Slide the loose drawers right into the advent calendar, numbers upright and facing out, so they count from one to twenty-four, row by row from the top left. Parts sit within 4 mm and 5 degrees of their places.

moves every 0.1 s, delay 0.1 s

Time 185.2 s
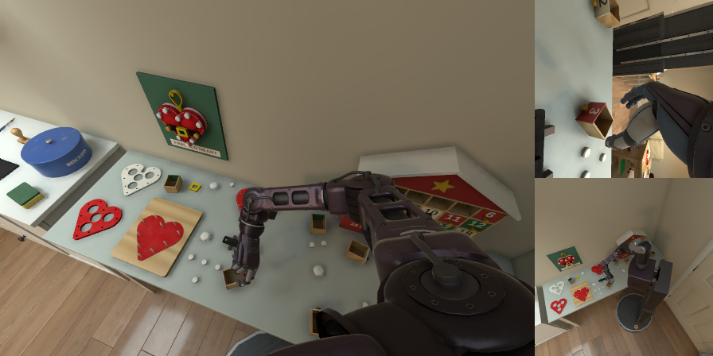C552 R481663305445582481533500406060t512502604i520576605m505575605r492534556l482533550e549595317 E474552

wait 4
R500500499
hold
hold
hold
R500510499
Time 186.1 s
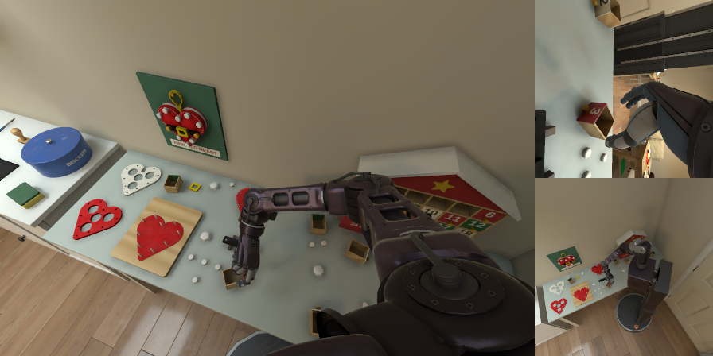C552 R481664305445582481533500405060t512502604i520576605m505575605r492534556l482533550e550596317 E474552

R500519499500500499500
R500524498
R499522499t500504500i500496500m500497500
R499517499t501505500i500498500
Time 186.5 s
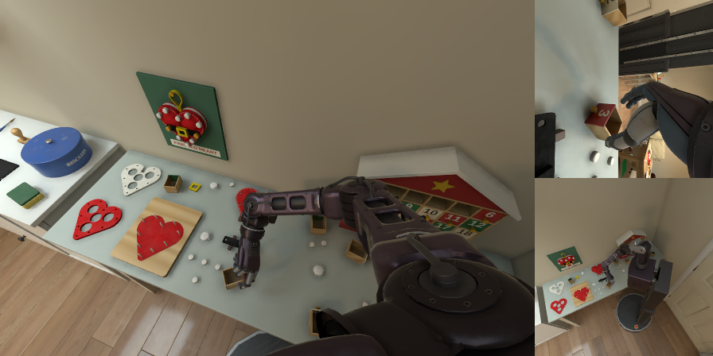C552 R481670305446582481533500405060t512502604i520576605m505575605r492534556l482533550e547598315 E474552

R500510500t500504500i500497500
R500505500t500506500i500497500m500497500r500500499
Rt500501500i500500499m501500500r499500500
R499500499t500499500i500500499m501500500
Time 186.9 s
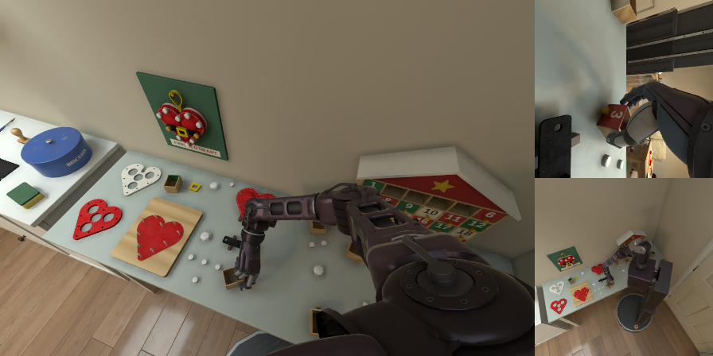C552 R481675305446582481533500405052t513508605i520572605m505572605r492534555l482533550e544601314 E474552

Rt500504500i500495500m500495500
hold
Ri500494501m500495500r501500500
Rt500499500i500498500
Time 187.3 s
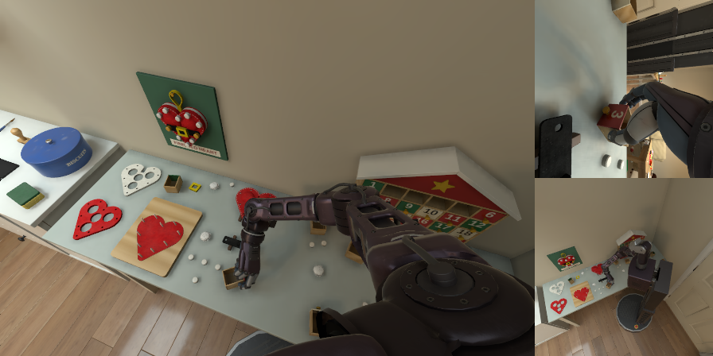C552 R481675305446582481533500405044t513511605i520568605m505568605r491534555l482533550e544601314 E474552

Rt500507499i500497499m500497499r500500499l500500499
Rt501515498i499495499m500495499r500500497l500500498
Rt501520496i499492499m499493498l501500498
Rt501518497r500500498l501501498
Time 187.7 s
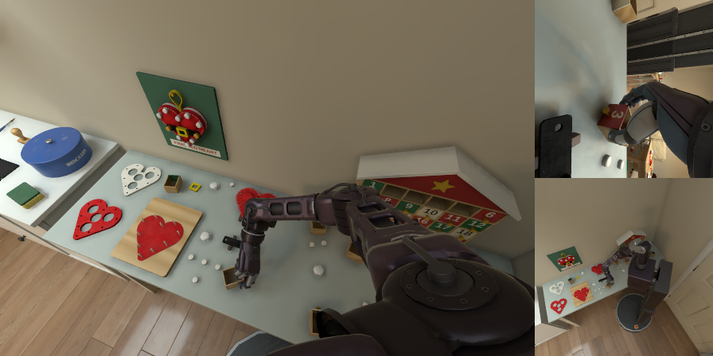C552 R481675305446582481533500405042t513512604i520567605m506567605r492534554l482533549e544601314 E474552

Rt501518497i499490499m500490498r500500498l501501498
Rr500500498l500500498
Rr500500498l500500498
hold
R501494499t501519497r500500498l500500498
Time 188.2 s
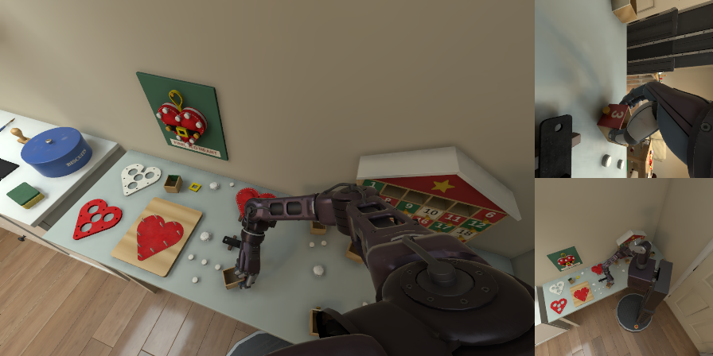C552 R481675305446582481533500405041t513513604i519566605m506566605r492534551l482533546e544601314 E474552

R503484499
R510473501500504500500
R519466502500512500500r500501498l500501499
R531465502500520500500
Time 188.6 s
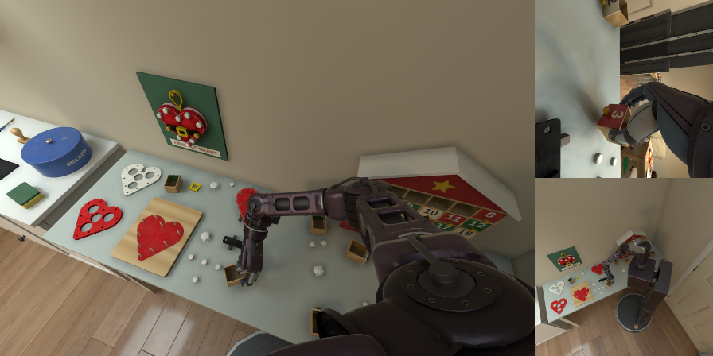C552 R484668306445582484529500404041t513513605i519566605m506566605r492534549l482533544e549598315 E474552

R542467502500525500500
R548471503500528500500
R550475504499529500500r499501499l500501499
R550477504499529500500
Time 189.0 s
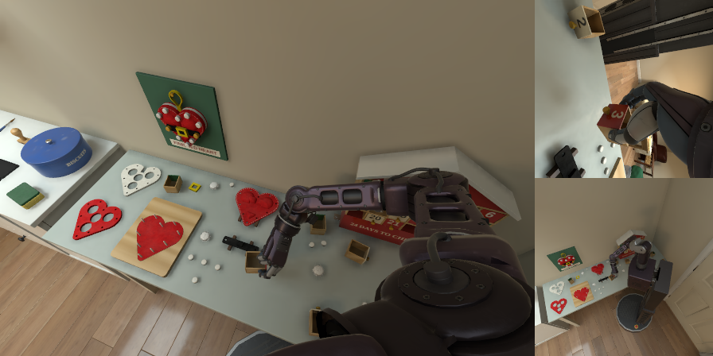C552 R500655308444582504494500400041t512513605i519566605m506566605r492535547l482534543e574587312 E474552

R549478504500529501500
R546479503500529500500
R544480502500529500500
R539482502500527500500
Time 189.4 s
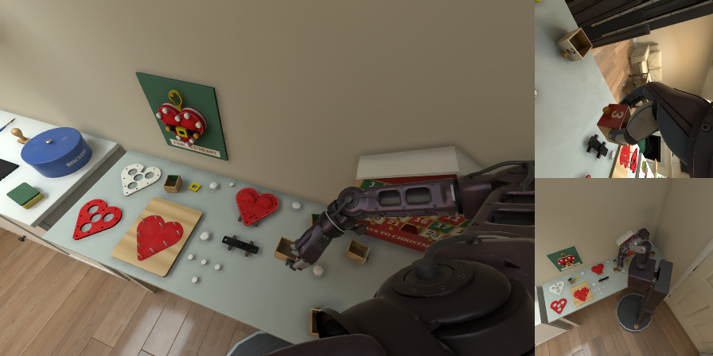C552 R520646311450582526454500411041t512513605i519566605m506566605r491535547l482535543e595569301 E474552

R533485502500523500500
R527487502500520500500
R524489501500518500500
R522490500500516500500
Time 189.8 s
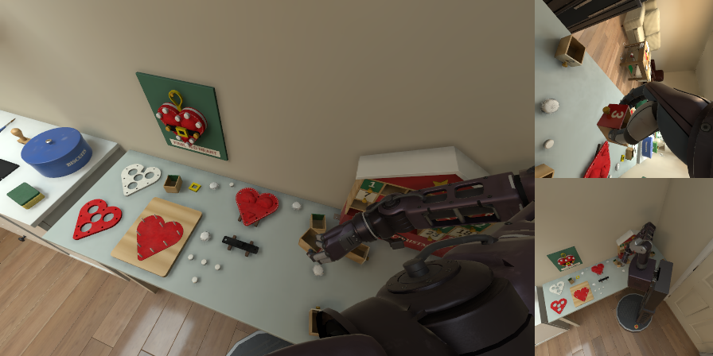C552 R534640312460582541429500430041t512513605i519566605m506566605r491535547l482535542e602553293 E474552

R521490501500516500500
R524489501500518500500
R527487501500521500500
R532484501500524500500
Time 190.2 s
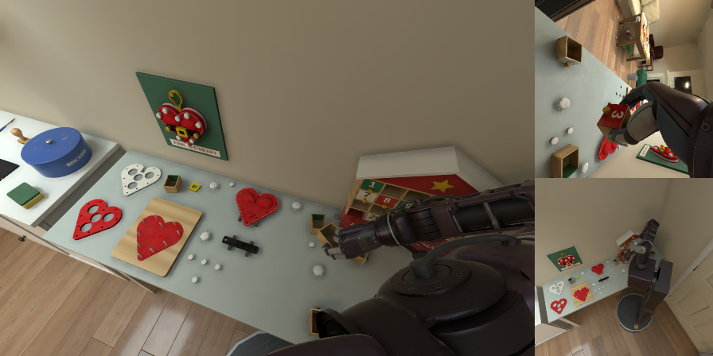C552 R544636313471582549414500449041t512513605i519566605m506566605r491535547l482535542e605543288 E474552

R537482501501527500500e511481456
R541480500501529500500e510483448
R542480499500529500500e507483446
R543479500500529500500
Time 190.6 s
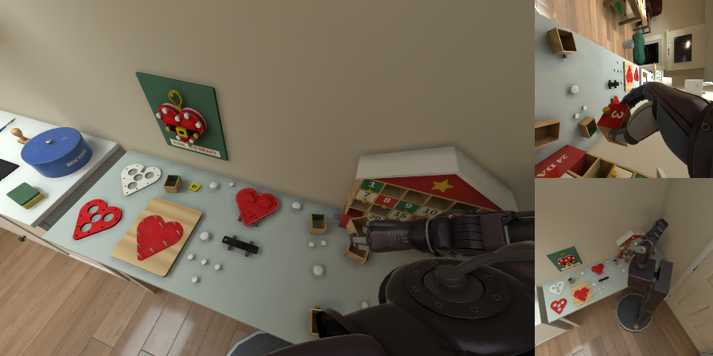C552 R561629314491582557401500484041t512513605i519566605m506566605r491535547l482535542e609536272 E474552

R544480503500529500500
R541482507500527500500
R535485511500522500500
R526489515500515500500
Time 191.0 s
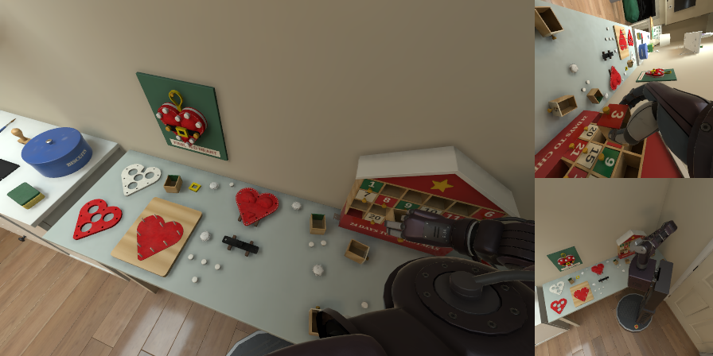C552 R579621315513582555403500523041t512513605i519566605m506566605r491535547l482535542e609530253 E474552

R519493517
R511496515
R505498511
R501499506
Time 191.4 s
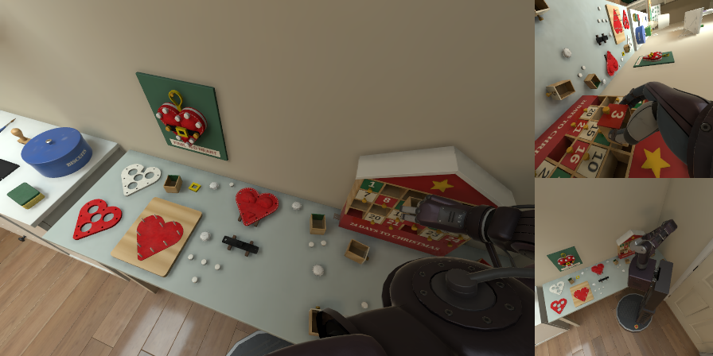C552 R586619321518582554405500532041t512513605i519566605m506566605r491535547l482535542e609528253 E474552

hold
R499500500
hold
hold
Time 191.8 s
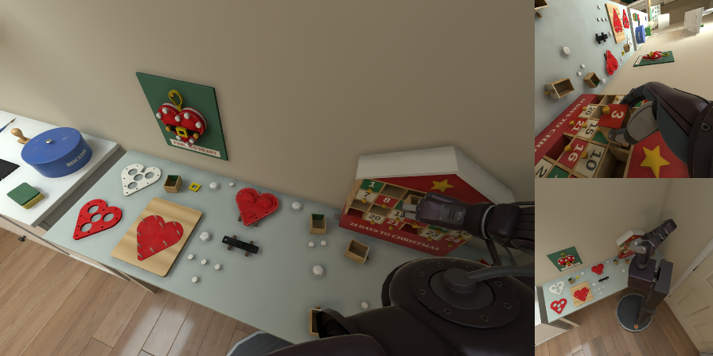C552 R587619322518582554405500532041t512513605i519566605m506566605r491535547l482535542e609528255 E474552

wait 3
R497499501
hold
R498500501
hold
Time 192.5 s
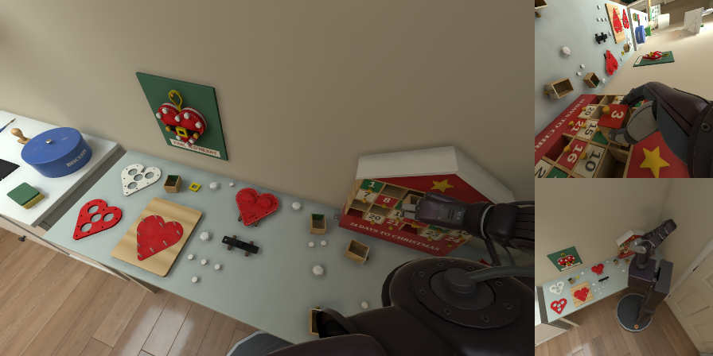C552 R586619322518582554405500532041t512513605i519566605m506566605r491535547l482535542e609528255 E474552

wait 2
R499500501
R500500503501501500500
R501500505
R501499506
R500499507
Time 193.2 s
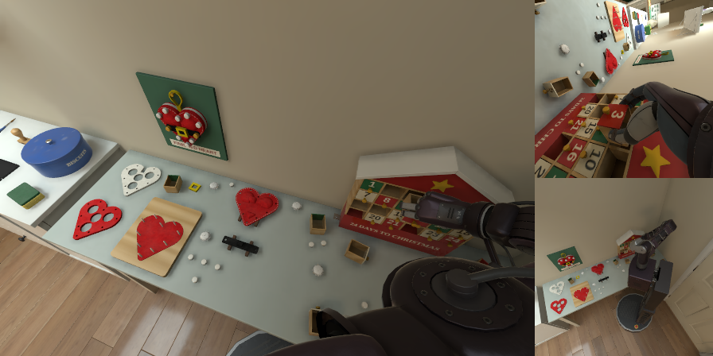C552 R587619323518582554405500533041t512513605i519566605m506566605r491535547l482535542e609529255 E474552

R500500506
R501500506500500499500
R501500506
R500499506
